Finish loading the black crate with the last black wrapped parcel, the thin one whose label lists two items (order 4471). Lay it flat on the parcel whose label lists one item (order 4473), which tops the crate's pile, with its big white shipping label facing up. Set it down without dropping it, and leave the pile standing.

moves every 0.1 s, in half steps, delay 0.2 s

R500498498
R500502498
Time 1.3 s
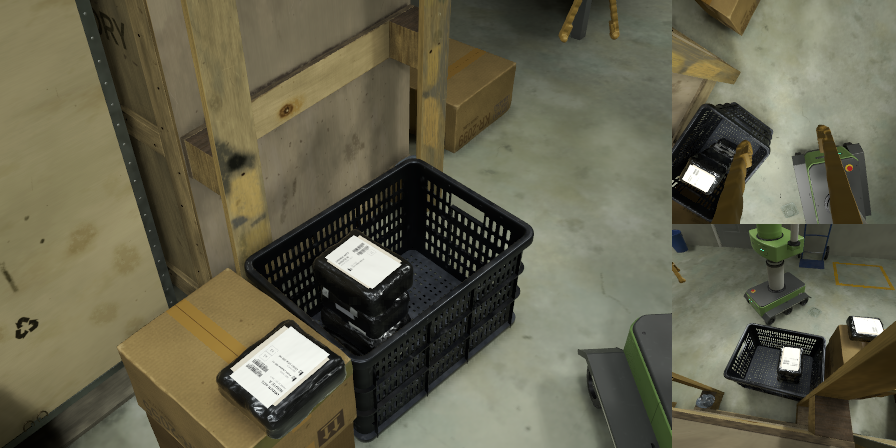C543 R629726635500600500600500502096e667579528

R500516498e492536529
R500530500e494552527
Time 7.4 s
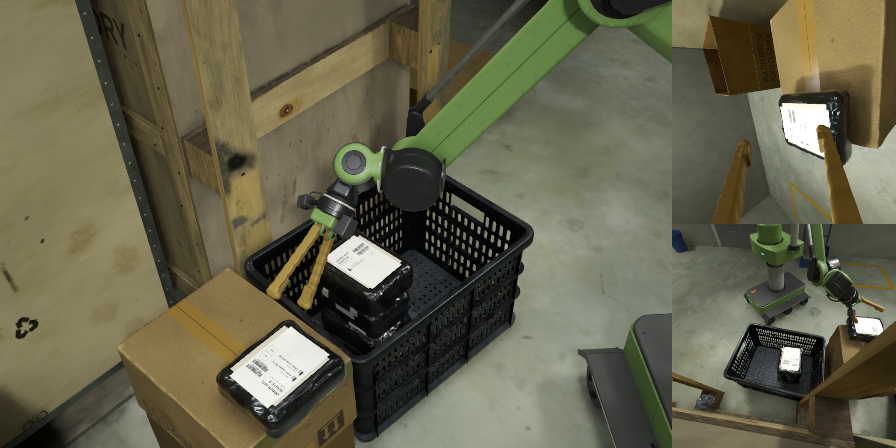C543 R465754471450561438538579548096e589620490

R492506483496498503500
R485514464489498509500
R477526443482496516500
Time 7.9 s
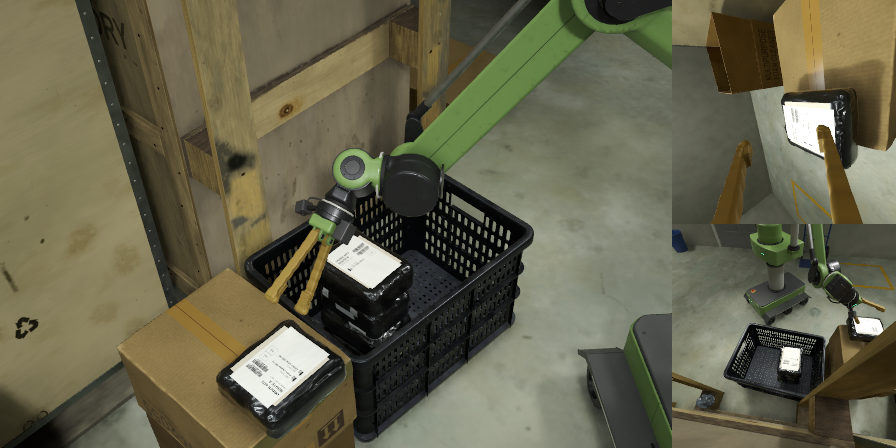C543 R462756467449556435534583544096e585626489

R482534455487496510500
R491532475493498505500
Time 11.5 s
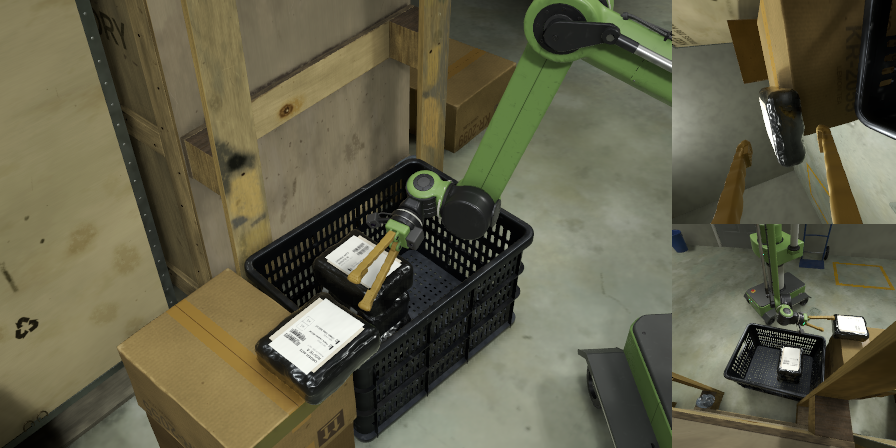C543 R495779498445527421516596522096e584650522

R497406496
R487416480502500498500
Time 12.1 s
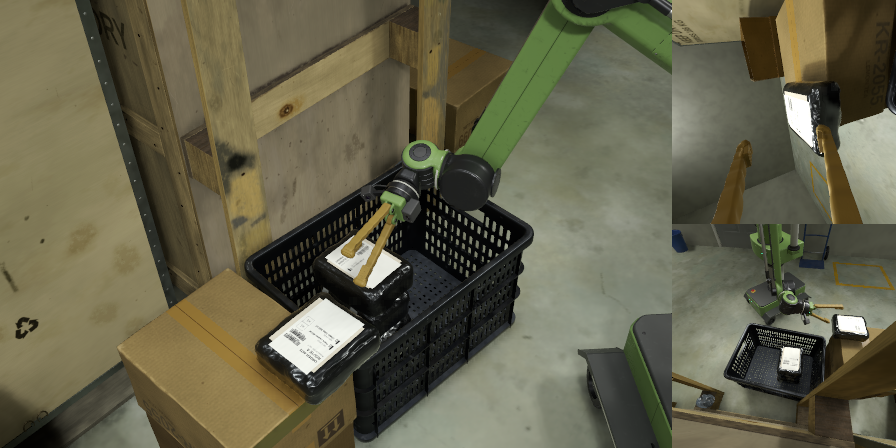C543 R491759493446531422517595525096e589631513

R443508428507502495500
R445508428509502495500
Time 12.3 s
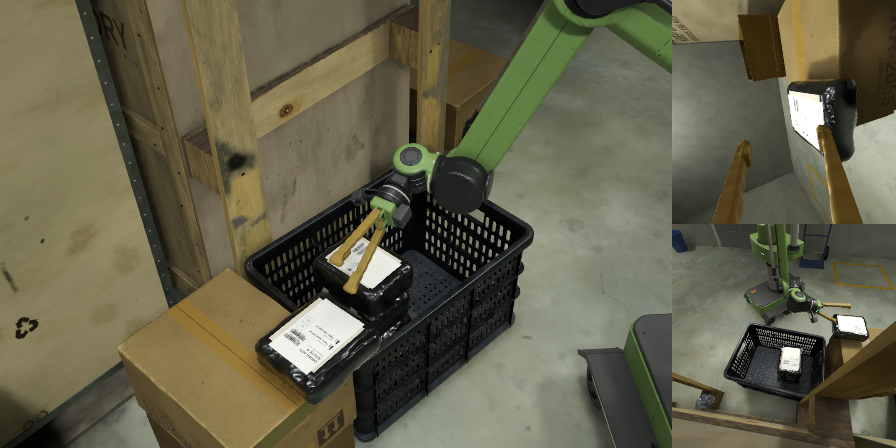C543 R485760485446533423519594528096e587631507

R450512435509502495500
R464516451
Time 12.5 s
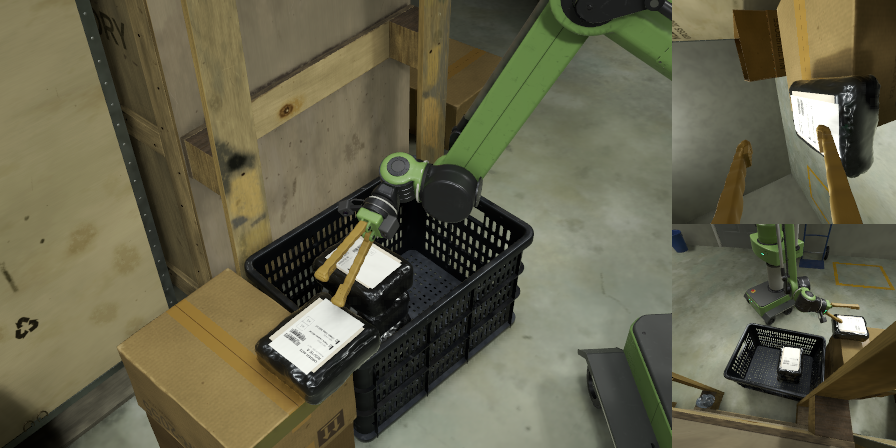C543 R477761476447538424522593531096e585631502

R480526471502502498500
R493526489
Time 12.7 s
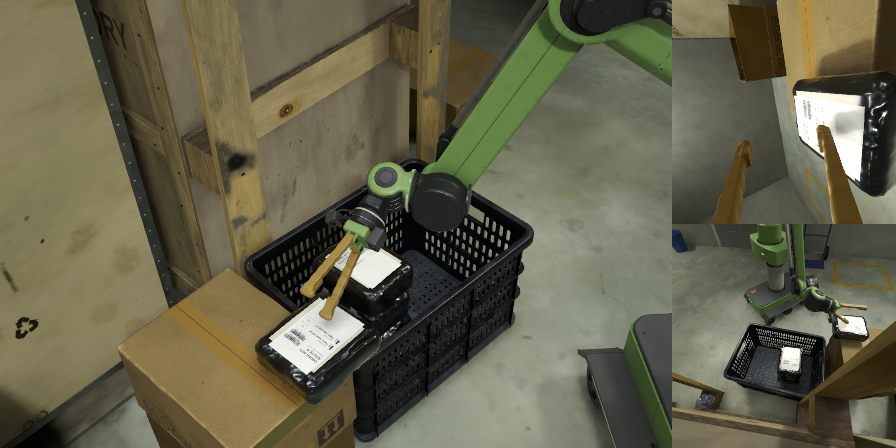C543 R474762471447540425523592533096e583633498

R502522500
R509518507
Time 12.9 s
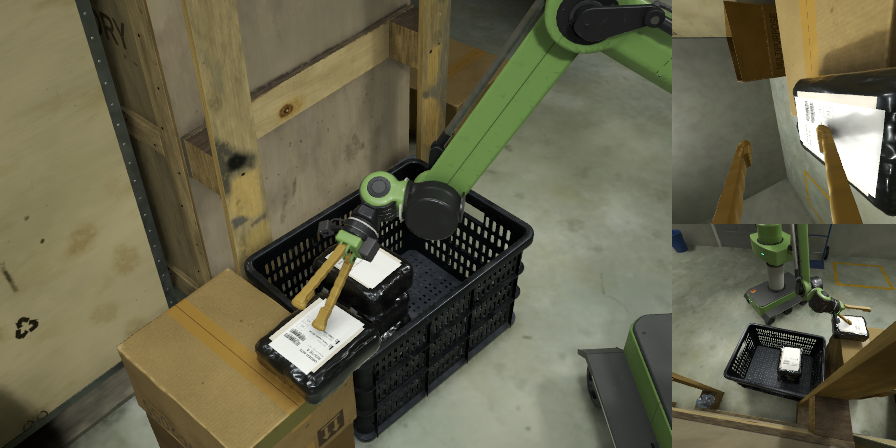C543 R472764469447541426524591533095e582634497

R516508514
R521492521
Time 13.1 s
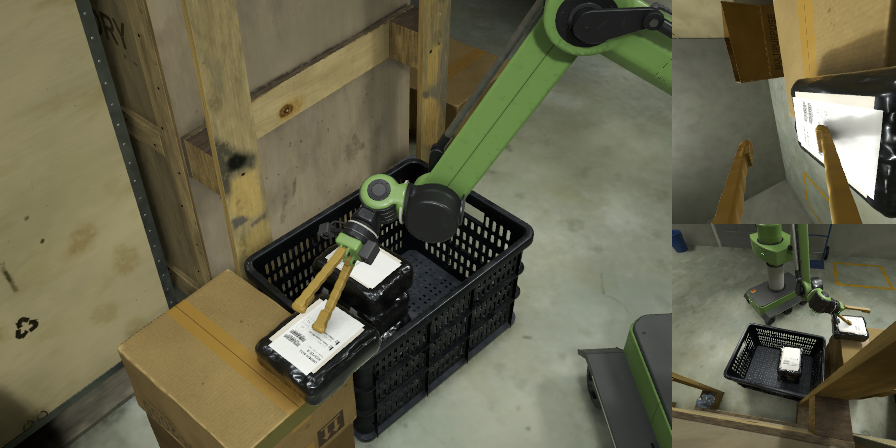C543 R473765470447541426524591534092e582634497

R521478525496500501500
R535476543493498505500
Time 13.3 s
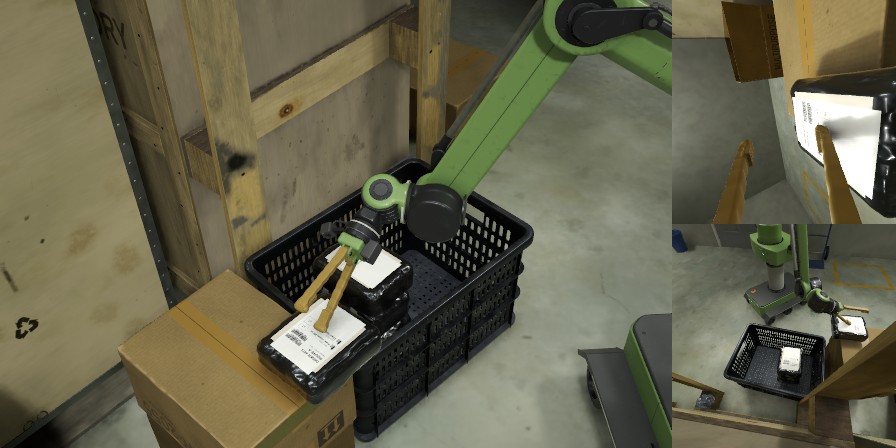C543 R474765471446541426524591533093e583633499

R552484565489498507500
R562494579487498508500
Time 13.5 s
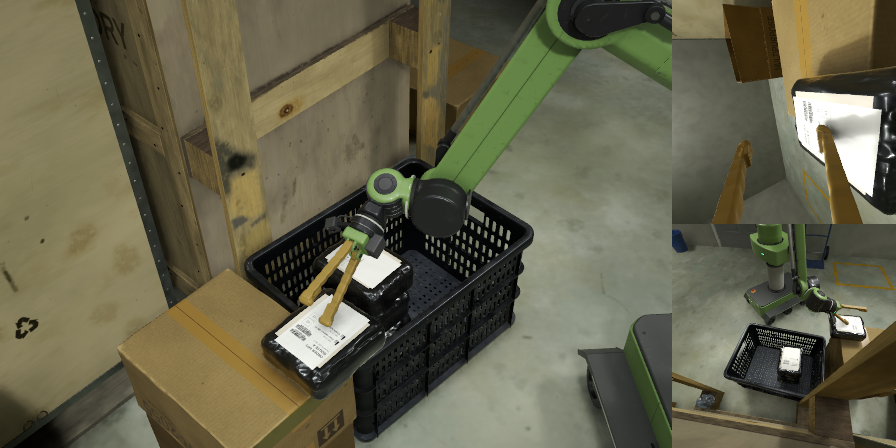C543 R477762474446540425523592532096e585631502

R564502579487498508500
R556528568491498507500
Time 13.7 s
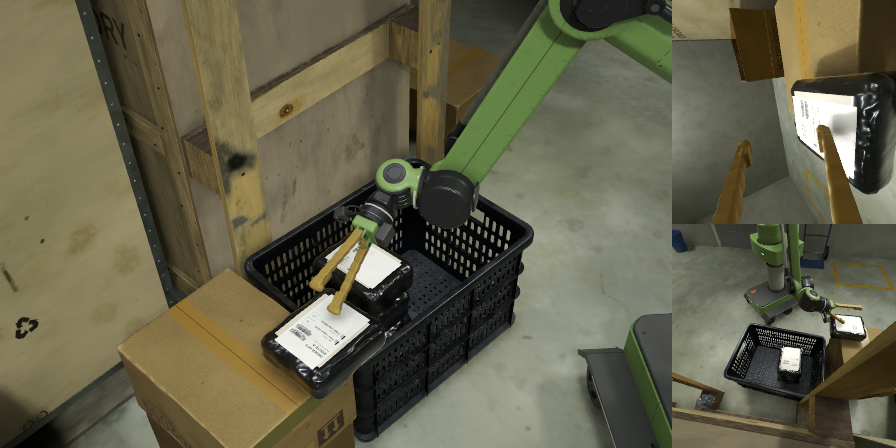C543 R483761482446535424520594528096e587632508

R543554554495498505500
R528574536
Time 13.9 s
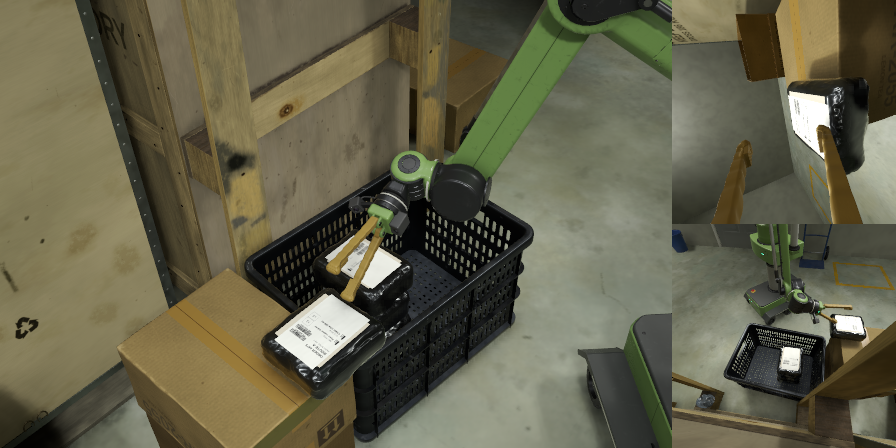C543 R490762491445530422517596524096e588636515

R515578520
R505566507
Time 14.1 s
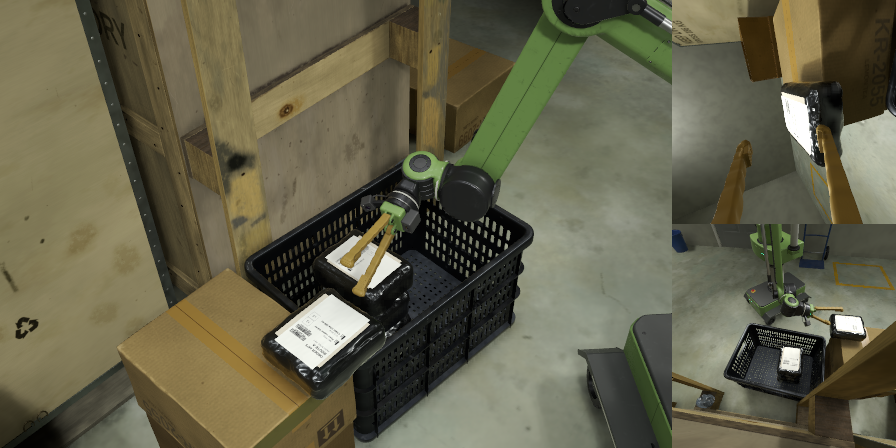C543 R494769496444527421515596523096e586643520

R502544502
R500520498
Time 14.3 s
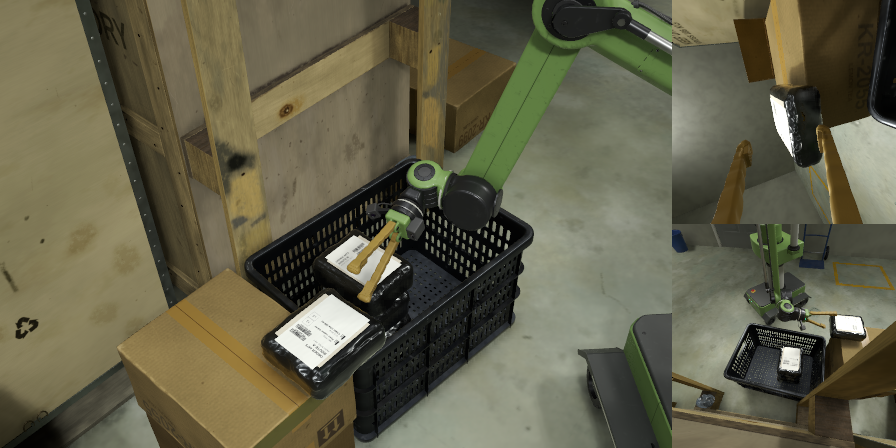C543 R495778498445527421515596522096e584650522

R500506498
hold
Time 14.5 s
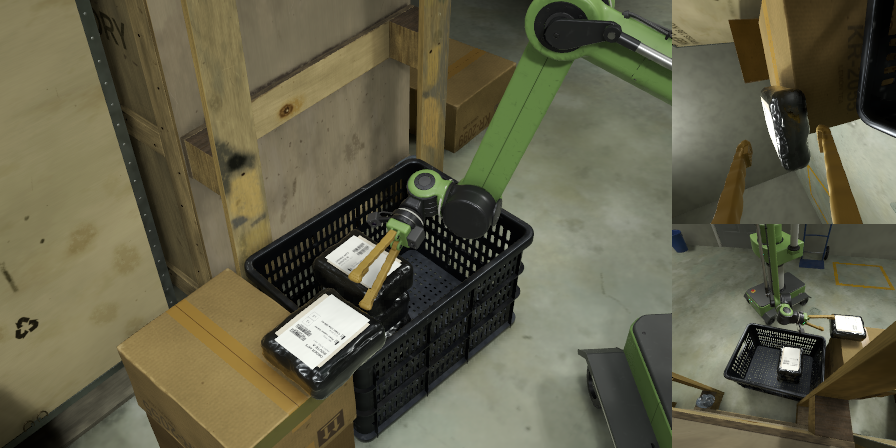C543 R495782498445527421515596523096e584652522

hold
R495506491496500503500
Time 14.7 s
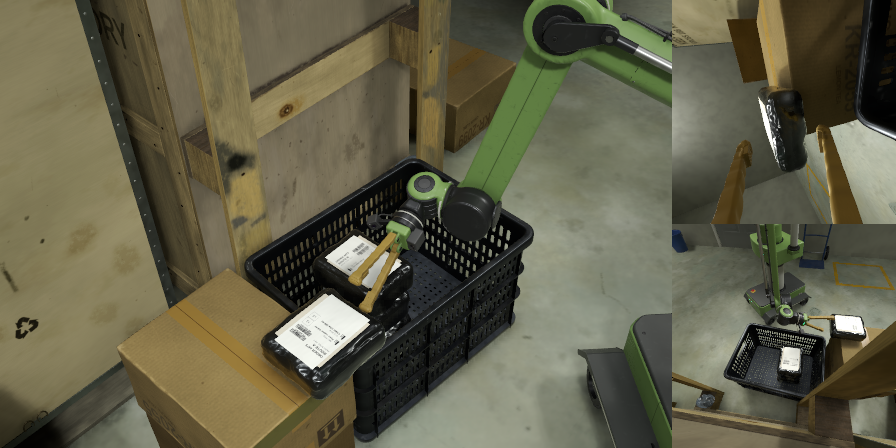C543 R495782498445527421515596523096e583652522

R490516485489500507500
R485524476485500510500
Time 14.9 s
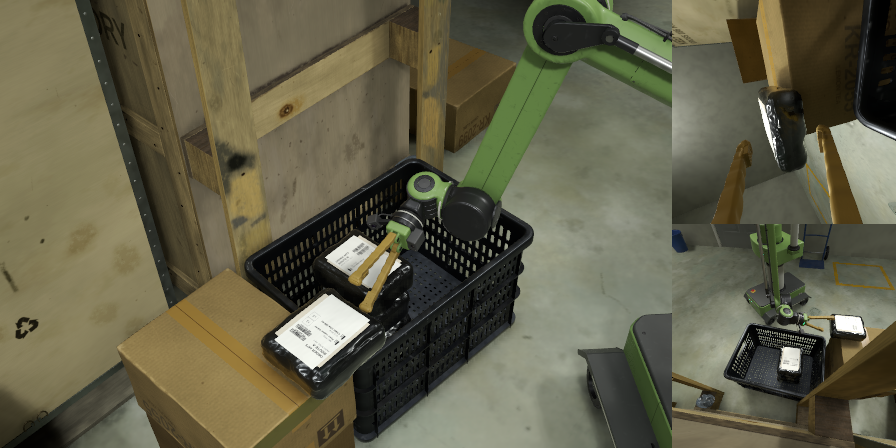C543 R495782497445526421514597522096e583653522

R482524467485500510500
R477518463489500507500
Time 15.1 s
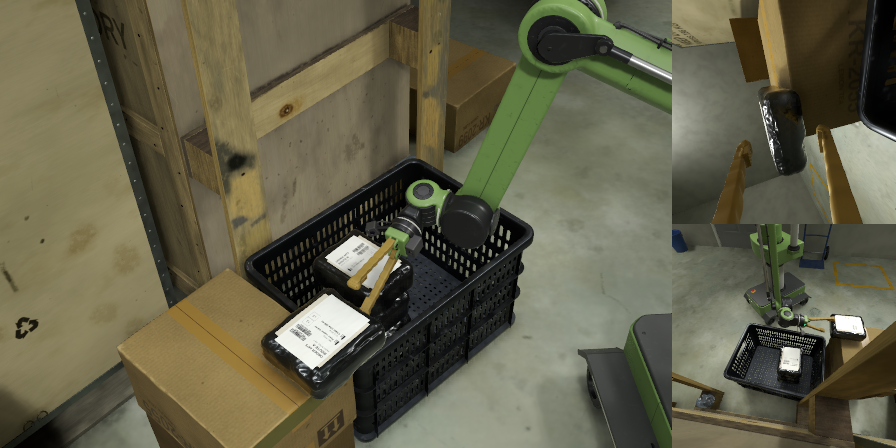C543 R493785495444520420511598516096e581659522

R475508462
R475502462
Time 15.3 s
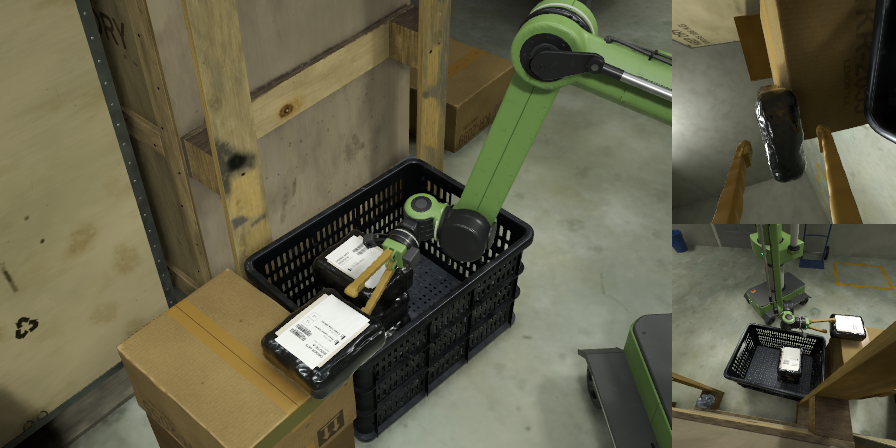C543 R491787491443515419508599512096e578665520

R474502464
R482502471
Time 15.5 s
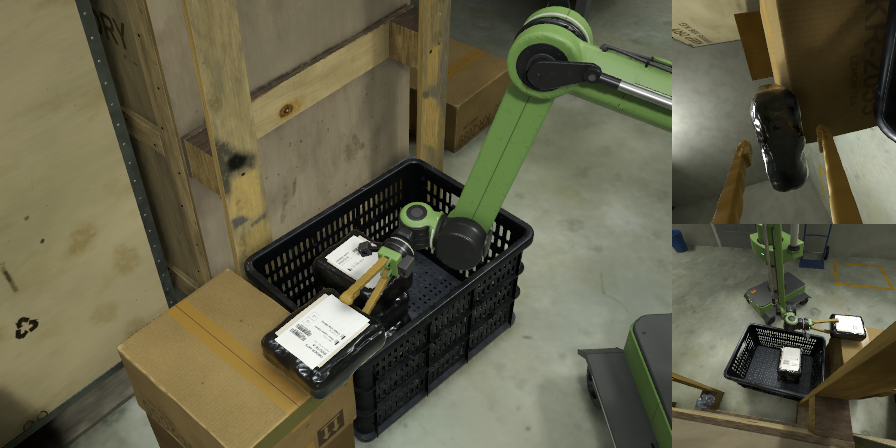C543 R488787487444514419508599511096e577666518

R487500480
R493498489
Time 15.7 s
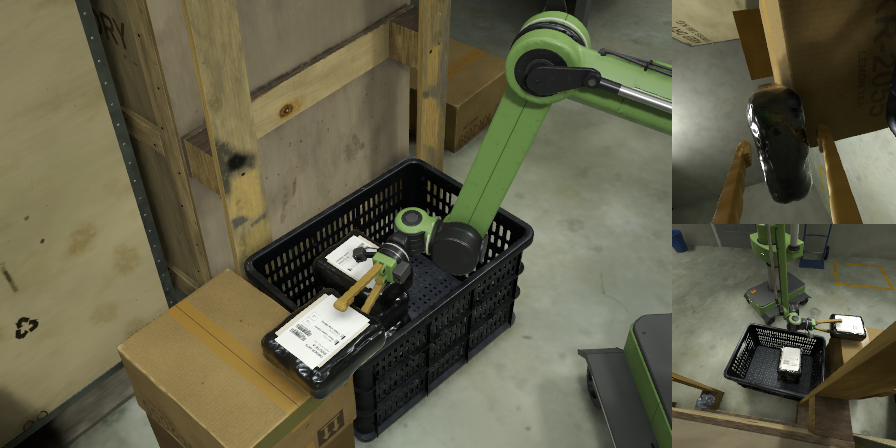C543 R486788484444514419508599512096e576667515

hold
hold
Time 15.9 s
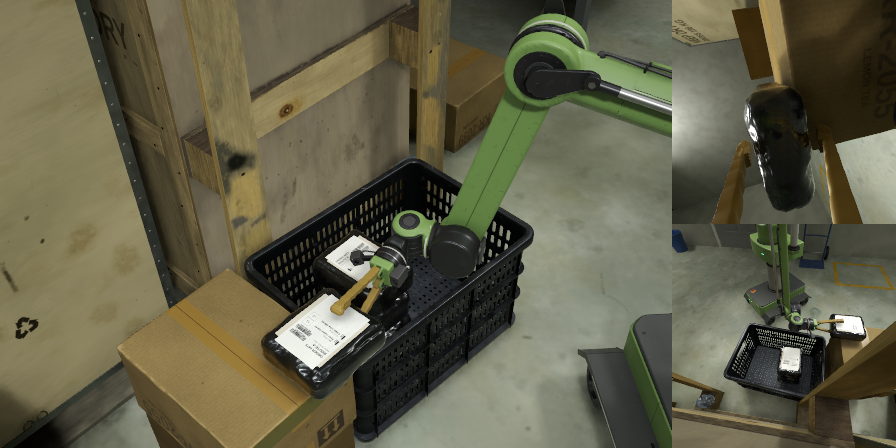C543 R485788483444514419508599512096e575667514

R500500498500502502460
hold
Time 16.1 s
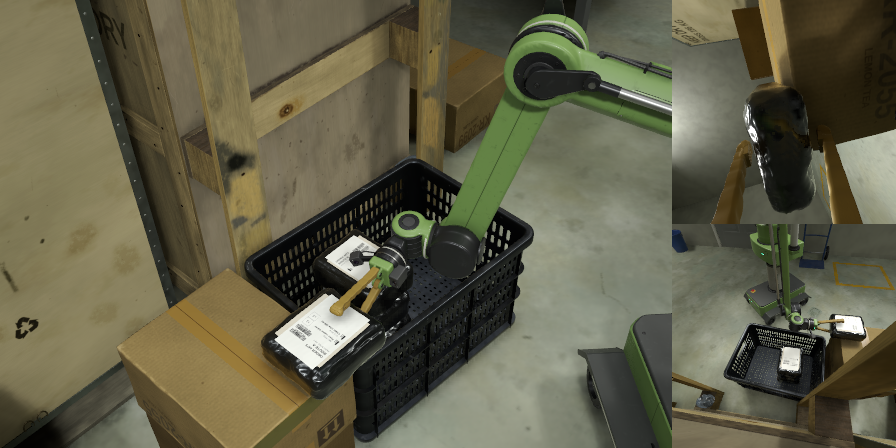C543 R485788483443514419508599512096e575667514

R500500498500500500500
hold
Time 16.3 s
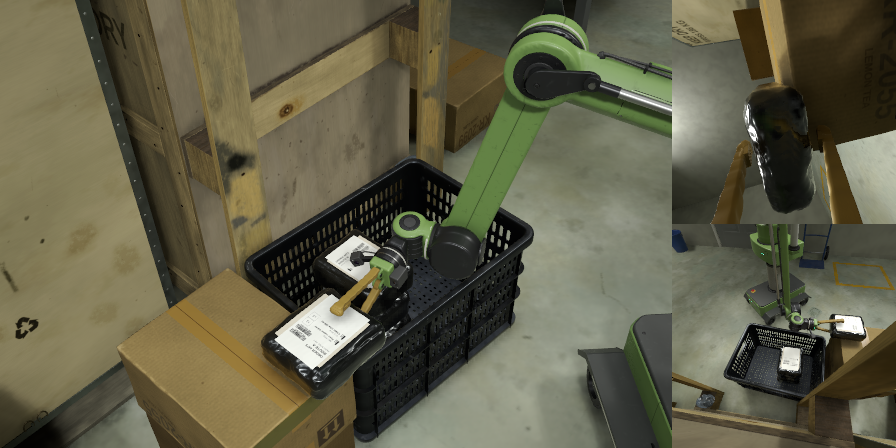C543 R485788483443514419507599511091e575667514

hold
hold
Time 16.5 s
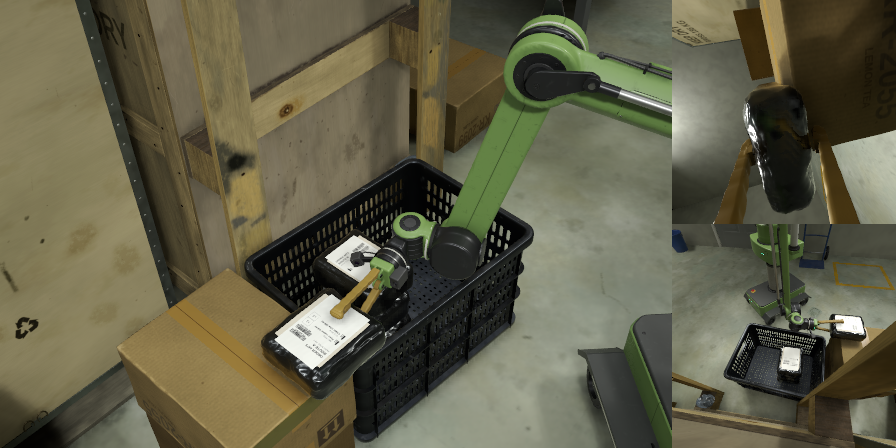C543 R485788483443514419508599511077e575667514

hold
hold
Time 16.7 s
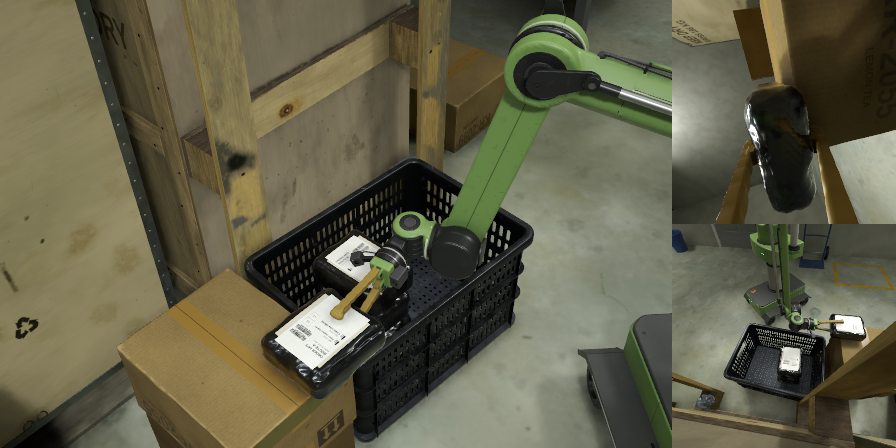C543 R485788483443514419508599511077e575667514

R500494500
R500484500
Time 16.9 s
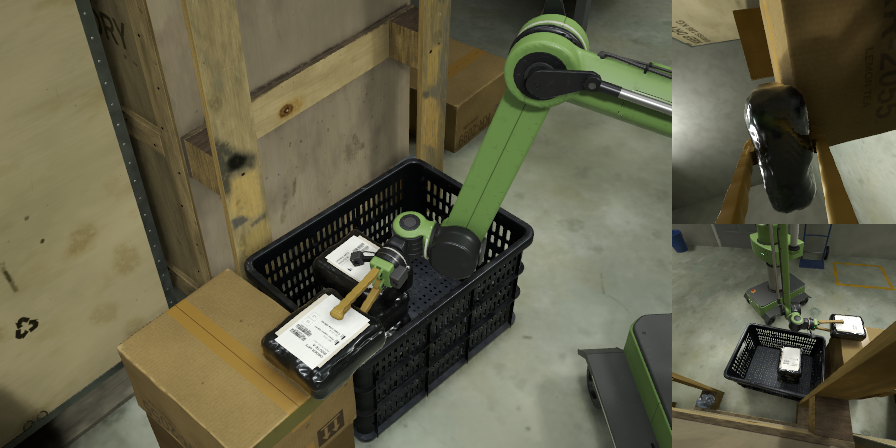C543 R485788483443514419508599512076e575667514

R500466500
R504438503
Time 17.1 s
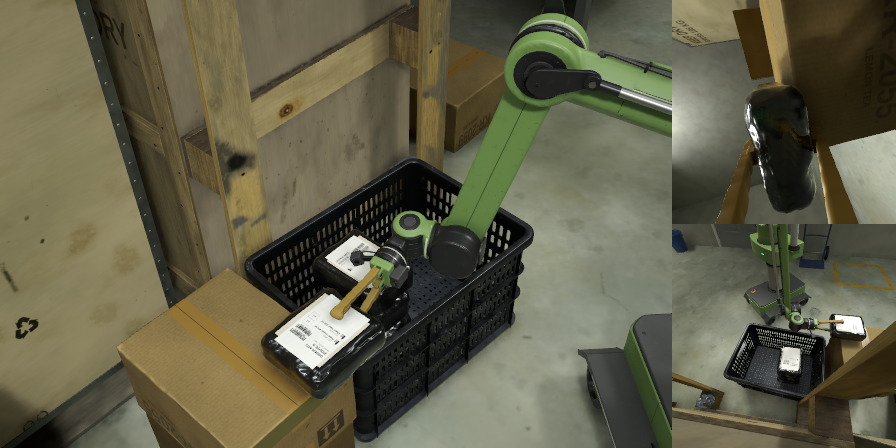C543 R485787483443515419509599512076e576665514

R503430504
R503438504
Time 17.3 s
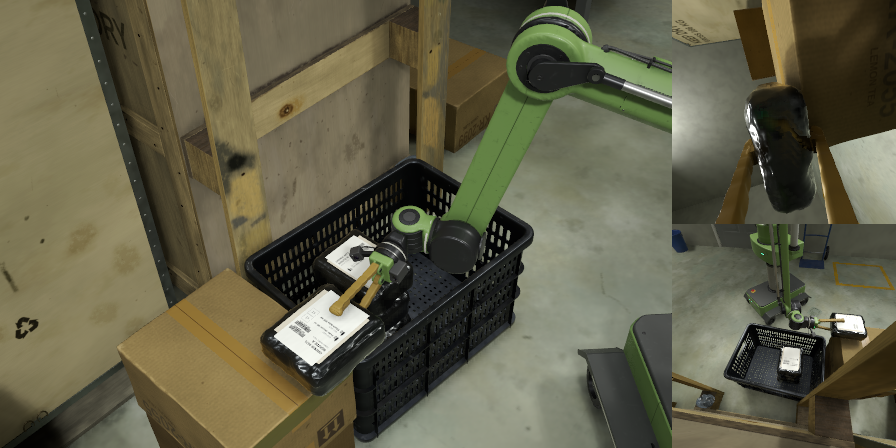C543 R485781483443515419509599513076e577660514

R502460502
R502478500
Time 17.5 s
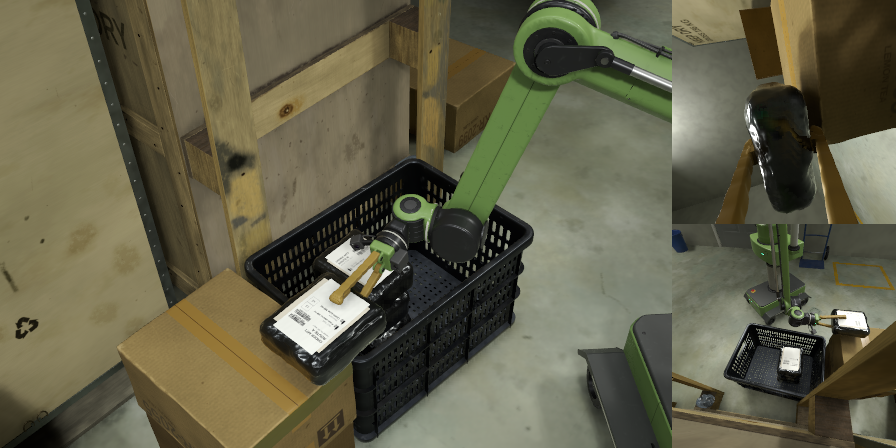C543 R485775484443516419509599513076e579654513

R500492498
hold
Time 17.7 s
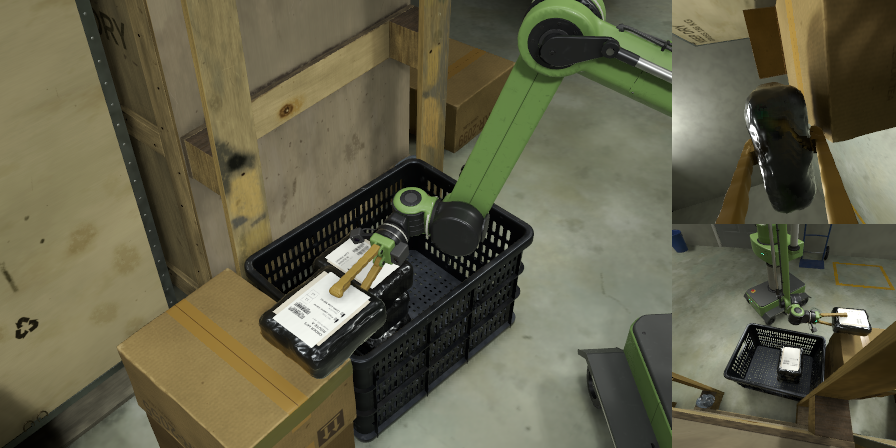C543 R486773484443515419509599513076e579652513

hold
R503498510
R503498527497502504500
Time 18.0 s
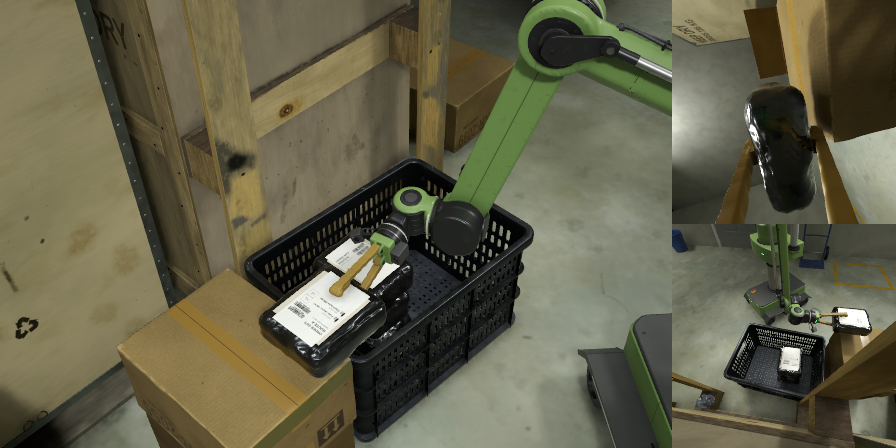C543 R486773484443515419509599512076e579652513

R505500551498504502500
R509502570498506502500
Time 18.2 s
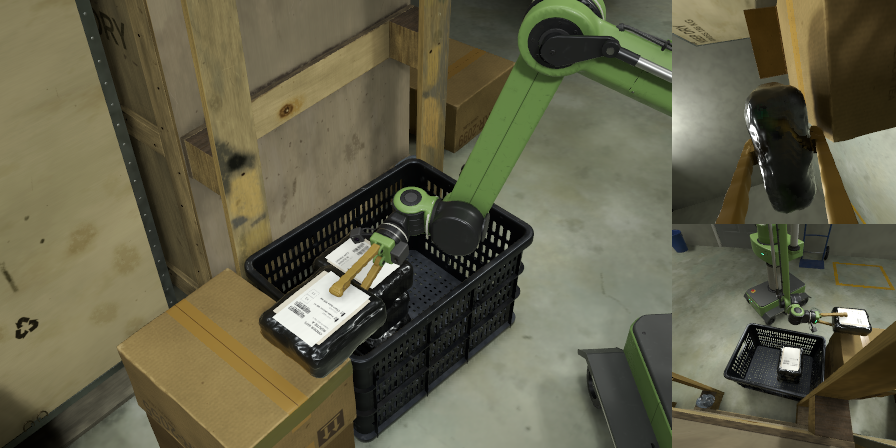C543 R486773485443515419509599512076e580653515

R512504590500508502500
R515506603500508502500
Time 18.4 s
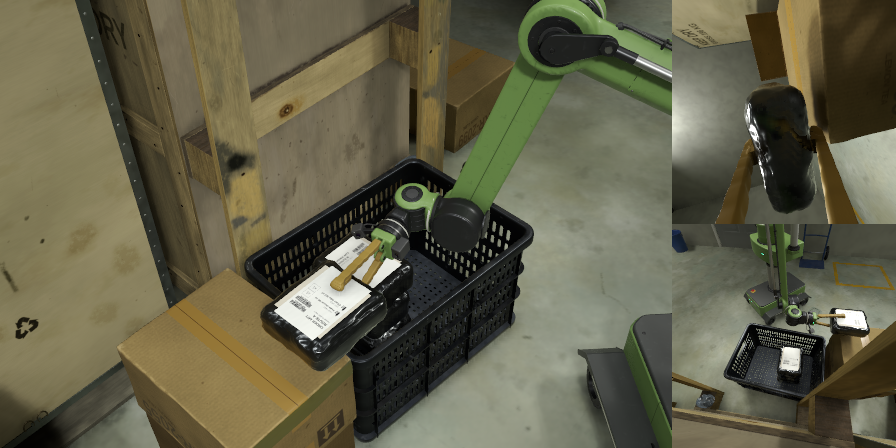C543 R486774492442515420509599512076e581653519

R518504607500510500500
R522504608500510500500
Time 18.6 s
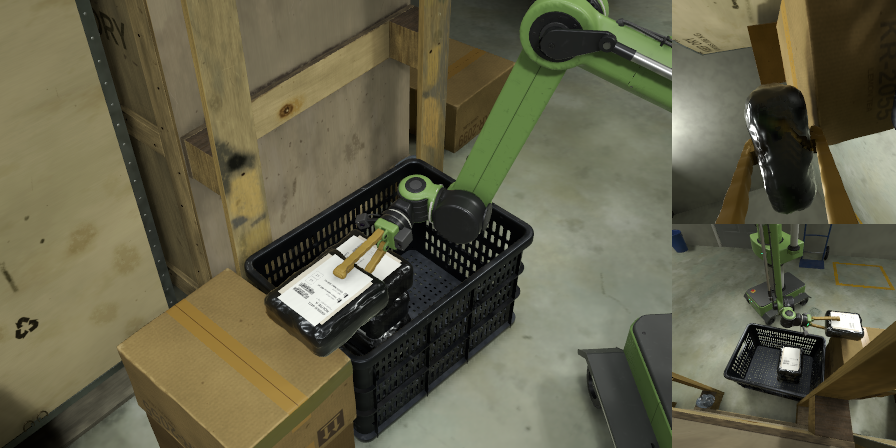C543 R488775502439515422509599513076e584654525

R526504606500510500500
R528506605500508500500
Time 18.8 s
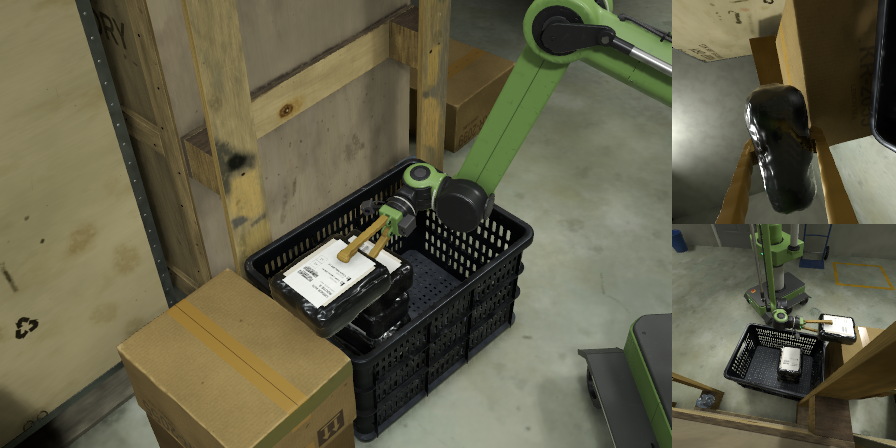C543 R490776514437516424510599513076e588655532

R533504603500508500500
R535504603500510502500
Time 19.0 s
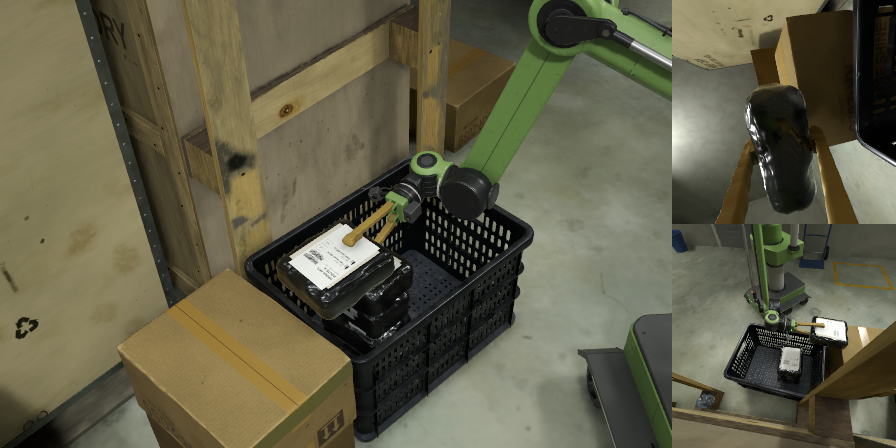C543 R493777525435517426511599513076e591656538

R539504602500510502500
R541504600500510500500
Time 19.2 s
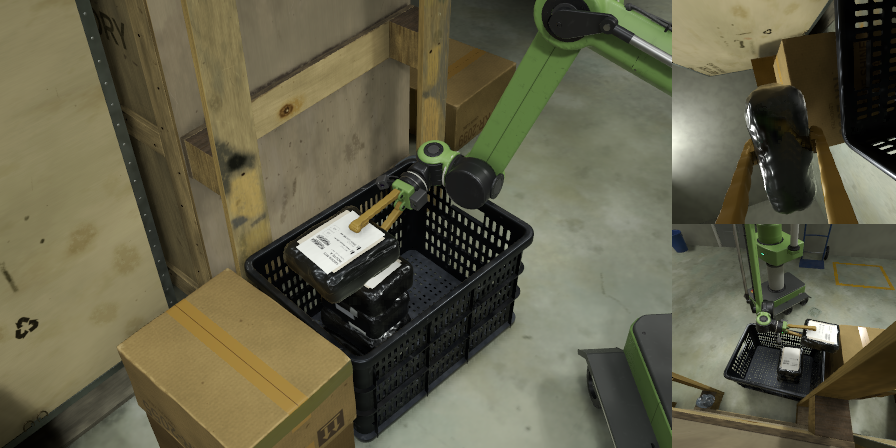C543 R497778536433518428512598513076e595657543

R545502599500510500500
R548504595500508500500
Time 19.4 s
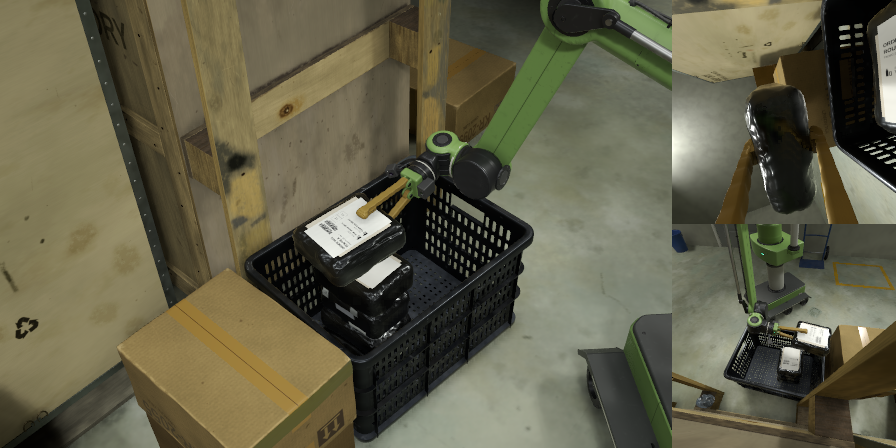C543 R501779548430519431513598513076e600657549

R545504587500508502500
R537502571500506502500
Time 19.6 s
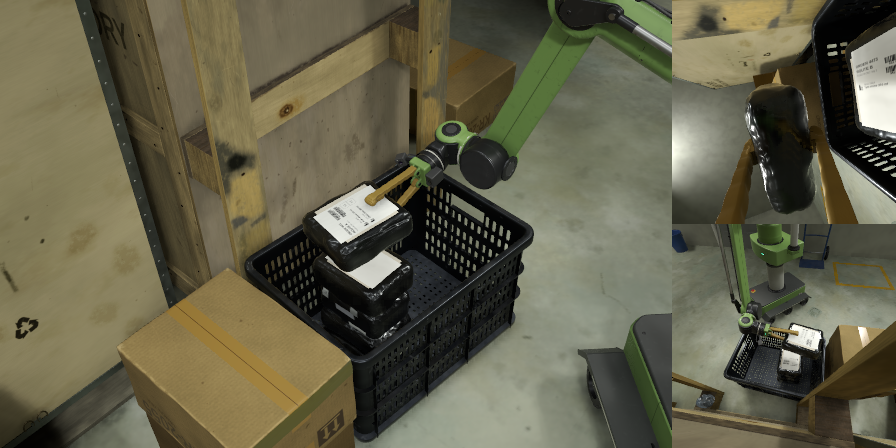C543 R508780561428520434515598513076e605658554

R528498550500506502500
R516496530
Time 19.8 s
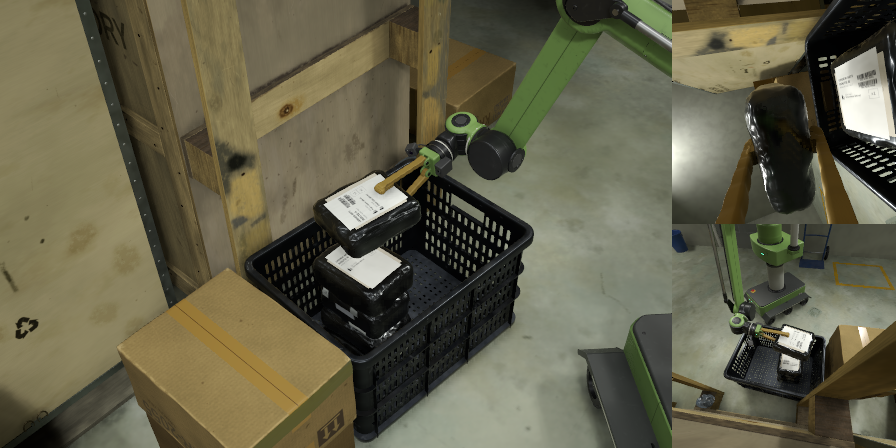C543 R511780567426520435515598513076e608659558

R509496511
R502496502498500502500
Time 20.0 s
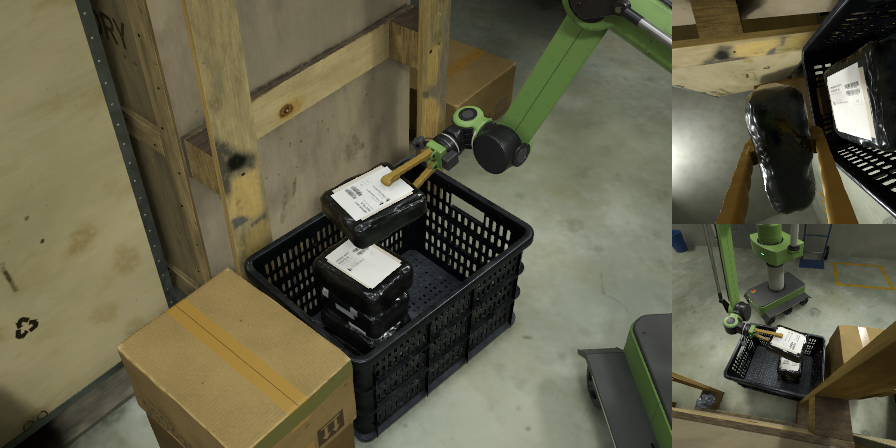C543 R514781572425521437515598513076e610659560

hold
hold
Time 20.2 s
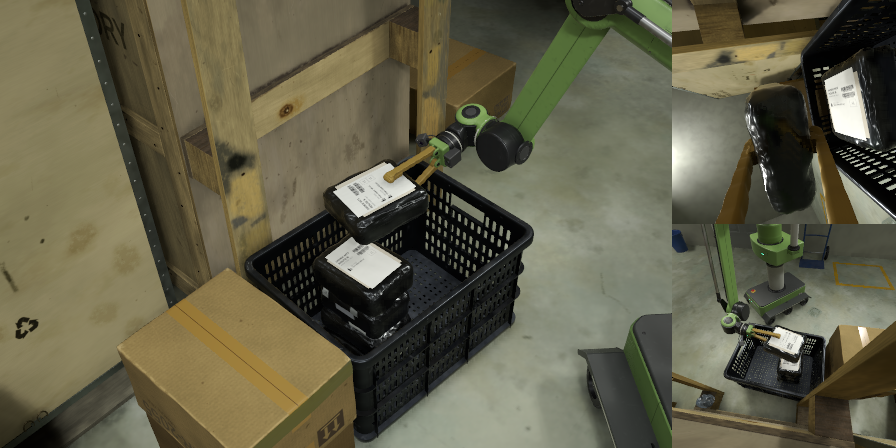C543 R514781573425521437516598513076e611659560

hold
hold
hold
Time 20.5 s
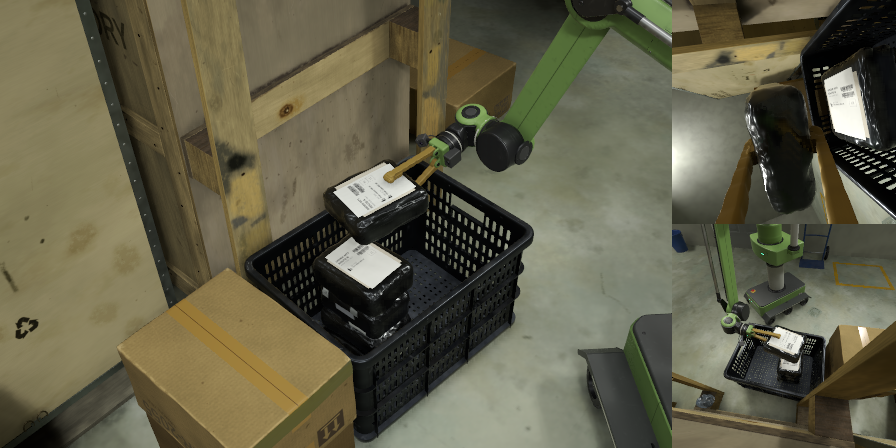C543 R514781573425521437516598513076e610659560

R500494498
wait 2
R496512497502502498500
R492534497507506493500
R487556494510508487500
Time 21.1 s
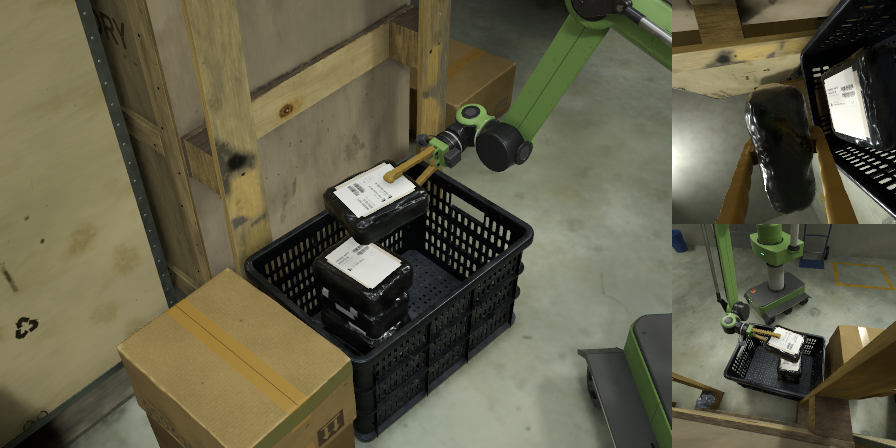C543 R514781573425521437516598513076e610659560

R485566494512508485500
R484568496512508485500
